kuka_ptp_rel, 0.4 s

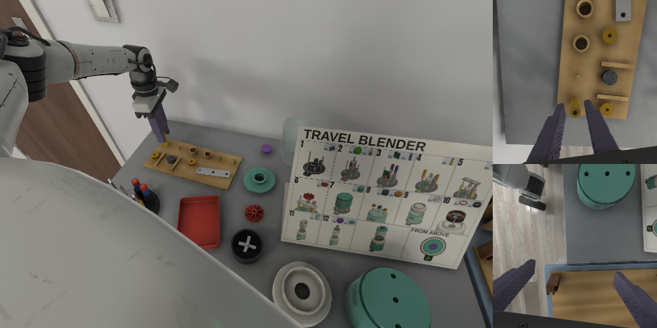R joints 52 67 -45 122 -97 105 -52, 371 -318 963, 0 0 -100, 98 18 0, 128. L joints 84 65 -114 49 -72 66 -78, 451 624 821, 0 0 -100, -86 -52 0, 32. Torso joints 392. Base. Head 36 49. Camera 133 46 1358, 53 39 -75, 59 -81 0

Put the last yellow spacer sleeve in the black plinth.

L: PTP_REL {A1 -0.17, A2 -0.10, A3 0.00, A4 -0.13, A5 0.13, A6 -0.12, A7 -0.06}
L: GRIP(0.0)
